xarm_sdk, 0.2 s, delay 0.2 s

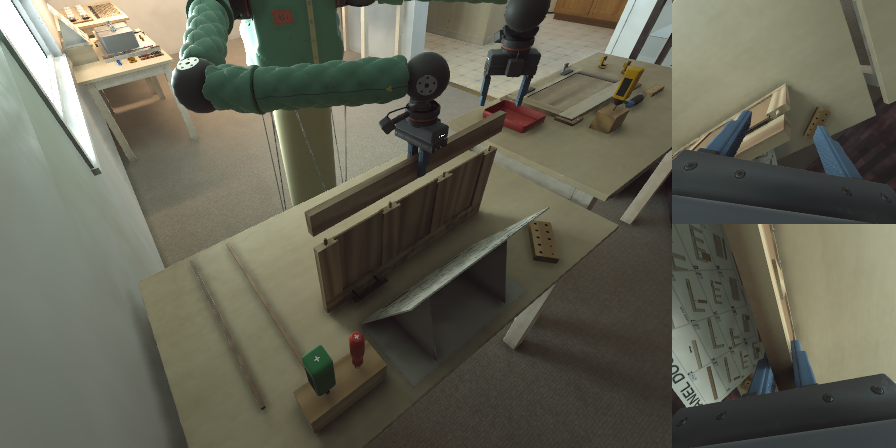R 831 167 319, 3 1 -100, -92 -40 -3, 19. L 684 457 375, 0 0 -100, 37 93 0, 80. Base. Camera 1436 -132 782, -71 11 -69, 22 97 -7
right.set_servo_cartesian([831.5, 167.1, 319.0, -178.5, -0.3, -66.4])
right.set_gripper_position(145)
left.set_servo_cartesian([683.8, 457.0, 374.6, -179.9, 0.0, 158.5])
left.set_gripper_position(617)
base.move(0.0, 0.0, 0.0)

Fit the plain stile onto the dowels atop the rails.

right.set_servo_cartesian([829.9, 169.9, 295.2, -179.7, -0.4, -66.4])
right.set_gripper_position(1)
left.set_servo_cartesian([682.9, 456.1, 375.0, -179.9, -0.1, 158.4])
base.move(0.0, 0.1, 0.0)
